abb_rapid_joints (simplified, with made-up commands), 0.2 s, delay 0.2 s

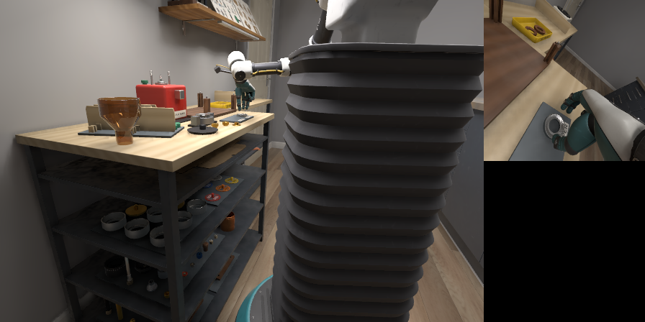R joints -12 51 101 17 -103 117, 282 -576 891, -1 -1 -100, -35 -94 1, 51, tips 15 16 124, 23 82 125, 6 82 125, -10 40 66, -21 39 59. Torso joints 417. Base. Camera 256 624 1025, 2 -95 -32, -100 -3 2
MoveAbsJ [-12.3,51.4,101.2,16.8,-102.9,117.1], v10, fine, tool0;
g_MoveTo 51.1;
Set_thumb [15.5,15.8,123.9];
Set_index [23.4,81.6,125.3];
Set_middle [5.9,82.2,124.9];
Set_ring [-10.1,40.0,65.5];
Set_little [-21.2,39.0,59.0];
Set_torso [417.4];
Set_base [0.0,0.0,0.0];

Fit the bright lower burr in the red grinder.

MoveAbsJ [-10.3,46.3,96.6,11.5,-100.3,114.0], v150, fine, tool0;
g_MoveTo 59.8;
Set_thumb [14.5,9.5,124.1];
Set_index [23.9,84.2,125.2];
Set_middle [6.4,84.7,125.2];
Set_ring [-10.0,40.1,66.7];
Set_little [-21.0,39.0,60.3];
